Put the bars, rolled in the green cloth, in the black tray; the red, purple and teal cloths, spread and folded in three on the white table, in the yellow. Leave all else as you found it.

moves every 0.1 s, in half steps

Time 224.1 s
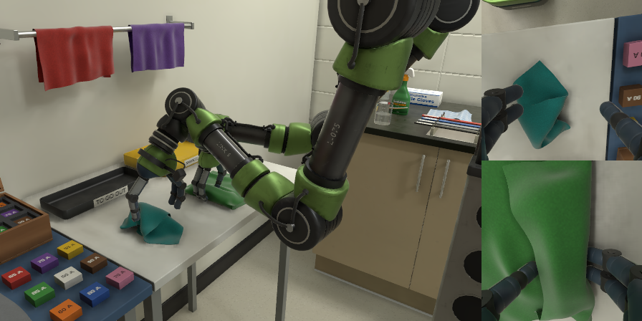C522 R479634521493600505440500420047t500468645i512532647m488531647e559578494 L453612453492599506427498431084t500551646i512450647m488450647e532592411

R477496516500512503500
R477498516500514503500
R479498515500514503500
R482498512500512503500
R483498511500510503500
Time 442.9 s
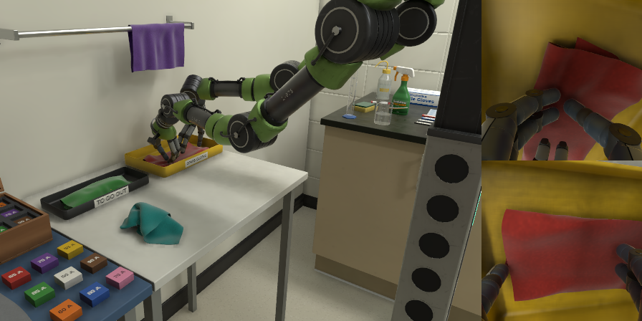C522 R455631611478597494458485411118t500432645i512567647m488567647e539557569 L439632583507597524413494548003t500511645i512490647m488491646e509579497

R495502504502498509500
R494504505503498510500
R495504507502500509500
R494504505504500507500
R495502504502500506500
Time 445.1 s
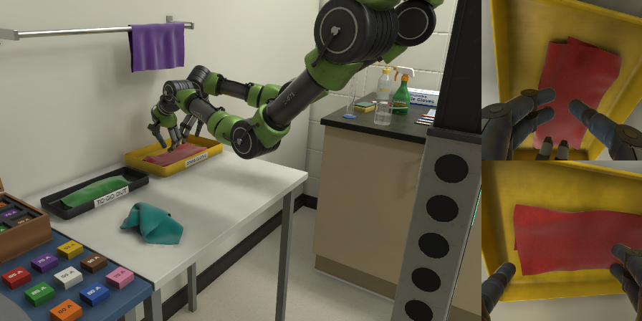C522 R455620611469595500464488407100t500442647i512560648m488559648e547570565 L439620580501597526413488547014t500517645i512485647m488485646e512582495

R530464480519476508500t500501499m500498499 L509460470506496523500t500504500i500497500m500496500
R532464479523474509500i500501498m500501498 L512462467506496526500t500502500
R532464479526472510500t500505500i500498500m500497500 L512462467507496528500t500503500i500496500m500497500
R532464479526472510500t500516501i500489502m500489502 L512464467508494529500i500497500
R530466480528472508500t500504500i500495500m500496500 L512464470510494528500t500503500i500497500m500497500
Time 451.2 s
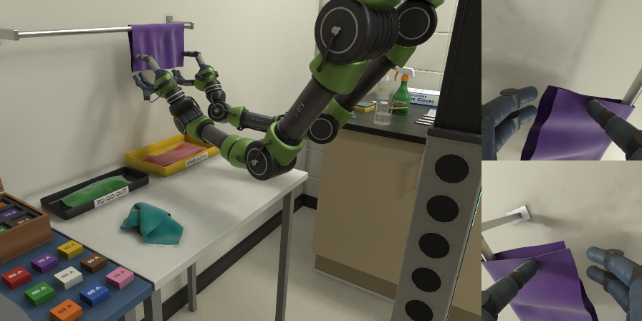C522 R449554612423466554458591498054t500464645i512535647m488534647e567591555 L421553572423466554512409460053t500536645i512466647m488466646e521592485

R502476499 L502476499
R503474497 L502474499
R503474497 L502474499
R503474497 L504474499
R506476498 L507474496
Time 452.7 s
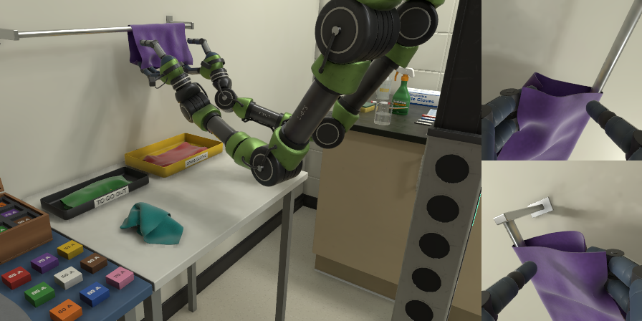C522 R454544608423466554459591498054t500464645i512535647m488534647e572594553 L427542568423466554512409460053t500536645i512466647m488466646e524595483

hold
hold
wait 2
R507496496497500497500 L506496495497500497500
R512494493494500492500 L511494491494500492500
R517490489489500486500 L517492489490500485500
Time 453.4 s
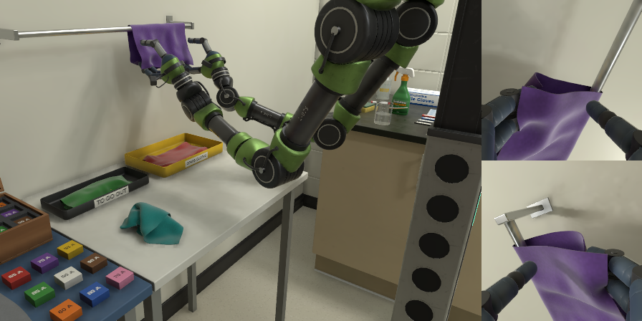C522 R455543608422469554461592496054t500464645i512535647m488534647e573595552 L427542568422469554510408462053t500536645i512466647m488466646e525596482

R520488486485500481500 L521488485486500480500
R521486485485500479500 L521486485485500479500
R521486485484500477500 L521484485484500477500
R521486485484500477500 L520484486484500477500
R520486486484500477500 L521484488484500477500
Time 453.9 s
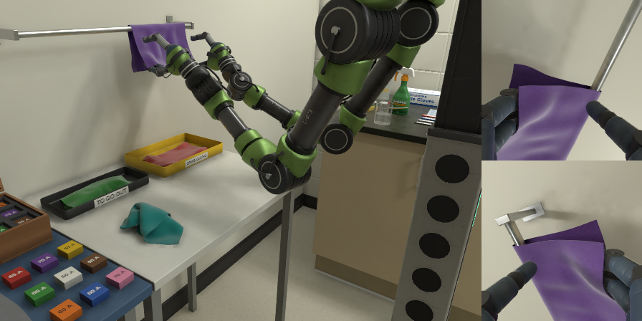C522 R459541605419490557477596484054t500464645i512535647m488534647e577598550 L431539565418490556493404473053t500536645i512466647m488466646e529598478

R517486489486500480500 L518484490486500480500
R512490490490500485500 L515486493489500486500
R509494492495500491500 L509490495
hold
L503498497499500498500
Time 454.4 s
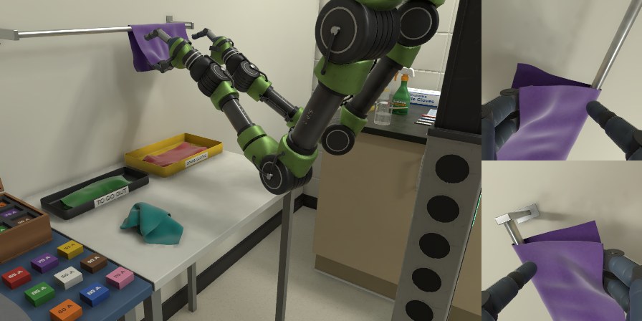C522 R461540604418500557485597479054t500464645i512535647m488534647e578598549 L433538564418500557486403479053t500536645i512466647m488466646e530599478

hold
hold
hold
hold
hold
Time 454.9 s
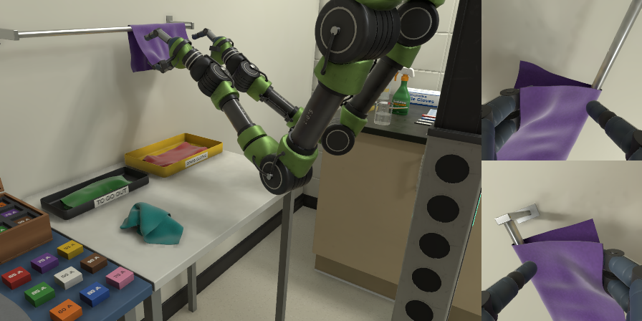C522 R461540604418500557485597479054t500464645i512535647m488534647e578598549 L433538564418500557485403479053t500536645i512466647m488466646e530599478

R502498499
hold
hold
Rt500501500i500499500m500499500 Lt500499500i500501500m500501500
R502500499t500502500i500498500m500498500 L503500500t500497500i500502500m500502500
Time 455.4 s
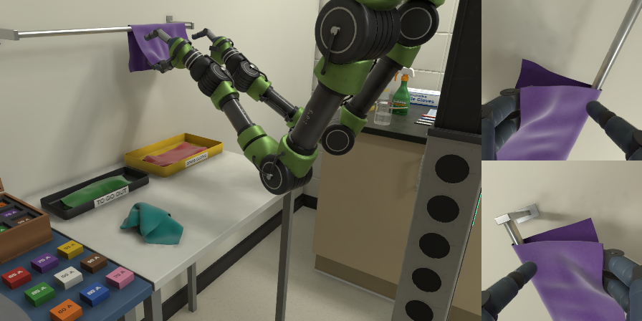C522 R461540604418500557485597479053t500464645i512535647m488534647e578598549 L433538564418500557485403479052t500536645i512466647m488466646e530599478

R502502499t500509499i500493499m500493499 L503502500t500491499i500507499m500506500
R500504497t500502500i500498500m500499500 L503504500t500498500i500502500m500501500
R500506497t500510498i500492499m500492499 L503506500t500489498i500509499m500509499
R500506497t500502500i500498500m500497500 L503506500t500498500i500503500m500503500
Rt500505499i500496499m500496499 L503506500t500495499i500504499m500504499
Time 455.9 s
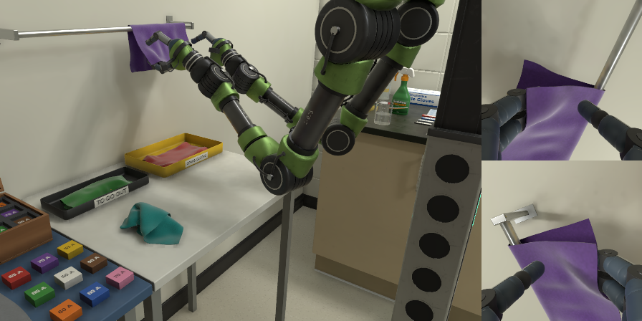C522 R461542603418500557485597479038t500473644i512528646m488528646e578598549 L433539564418500557485403479036t500526645i512473646m488473646e530599478

R500504497t500514497i500489498m500489498 L503504500t500487497i500511498m500511498
R500504497t500503501i500496501m500496501 L504504502t500497501i500504501m500504501
R500506497t500502501i500497501m500497501 L501504502t500499501i500503501m500503501
R500506497t500500502i500498501m500498501 L501506502t500500501i500501501m500501501
Rt500502501i500496500m500496500 L503506500t500488496i500509497m500509497
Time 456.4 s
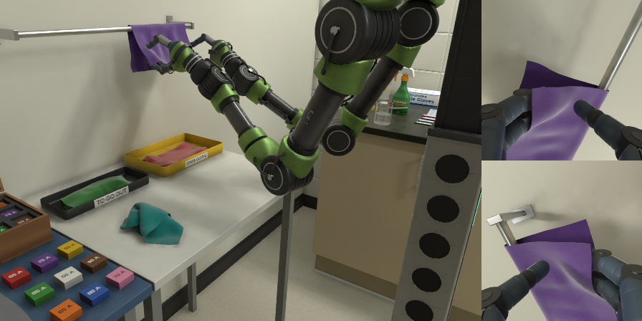C522 R460543603418500557485597479026t500479645i512522646m488522646e579598549 L433541565418500557485403479025t500521645i512479646m488478646e530599478

R500504497t500506499i500495499m500495499 L503506500t500497501i500505500m500505500
R500504497t500502500i500498500m500498500 L503504500t500499502i500504501
R500506497t500504500i500496500m500496500 L503504500t500501503i500501502m500501502
R502506499t500503501 L503504500t500498501i500503501m500503501
R502506499t500504501i500496501m500496501 L504506502t500495500i500505500m500504500
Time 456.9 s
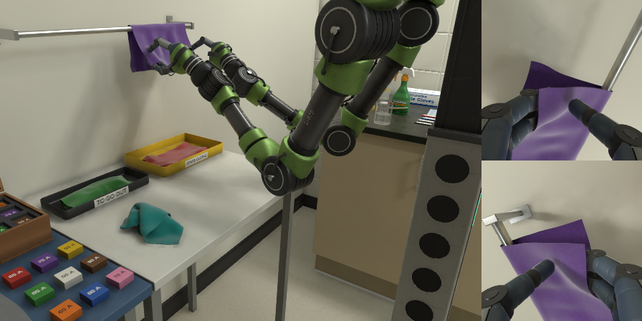C522 R460545603418500557485597479015t500484645i512517646m488516646e579599548 L434542565418500557485403479014t500516646i512485647m488484647e531599478

R502504499t500504500i500496500m500496500 L504506502i500505500m500505500
R500504497t500505500i500496500m500496500 L503506500t500494497i500505498m500505498
R500504497t500505500i500495500m500495500 L503504500t500485493i500512495m500512495
R500504497t500505500i500495500m500495500 L503504500t500496500i500505500m500505500
Rt500505500i500495500m500495500 Lm500501501
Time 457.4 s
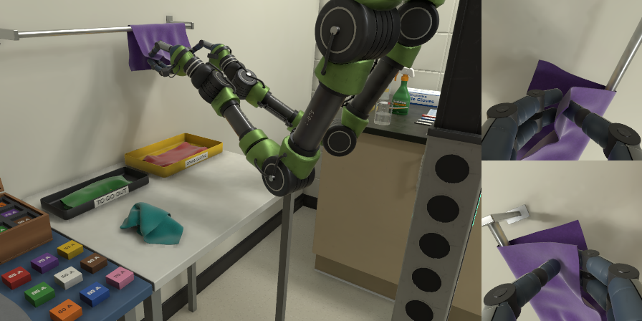C522 R460546603418500557485597479003t500491646i512511647m488510647e579599548 L434544566418500557485403479000t500508644i512492646m488491646e531599477

R502500499t500505500i500495500m500495500 Lt500501501i500501500
R502500499t500505500i500495500m500495500 Lt500486493i500512494m500511495
Rt500505500i500495500m500495500 L502498499t500475485i500520489m500520490
Rt500505500i500494500m500494500 Lt500473483i500523488m500523488
Rt500503499i500493499m500493499
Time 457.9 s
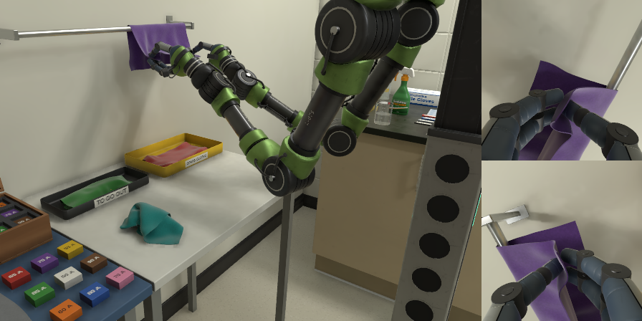C522 R459546603418500557485597479000t500493647i512507648m488507648e579599548 L434544566418500557485403479000t500507644i512493646m488493645e531599477

Rt500507497i500495498m500494498 Li500522488
Rt500520490i500485493m500485493 Lm500521489
Rt500530481i500477487m500477487
Rt500534476i500473484m500473483
Rt500533477m500474484
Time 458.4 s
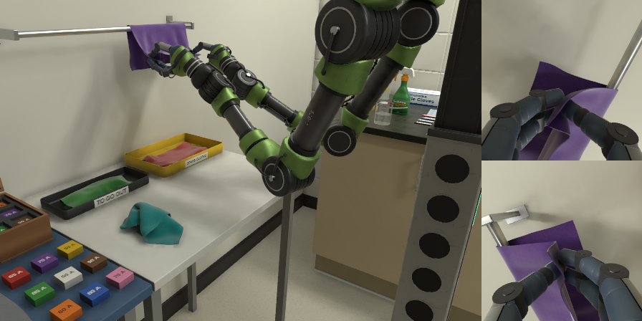C522 R459546603418500557485597479000t500496646i512505647m488504647e579599548 L434544566418500557485403479000t500506644i512494646m488493645e531599477

Rt500531478
hold
hold
hold
R506494498499500498500 L505496496499500498500
R509490495497500497500 L508492494497500497500
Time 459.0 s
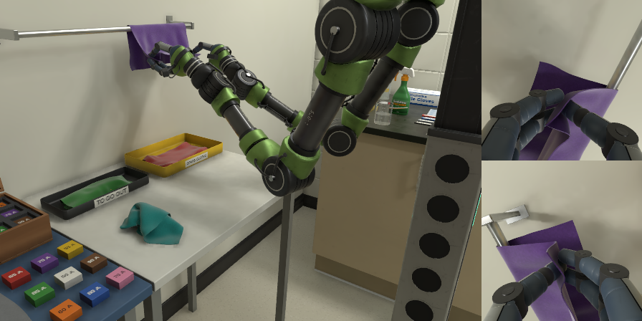C522 R459546603418500557485597479000t500496646i512505647m488504647e579599548 L434544566418500557485403479000t500506644i512494646m488493645e531599477

R515484490496500493500 L514488489495500494500
R520480486494500489500 L520482486492500491500
R526476484493500485500 L524478483491500489500
R527472483493500485500 L527474483488500489500
R527468483493500485500 L527472483488500489500
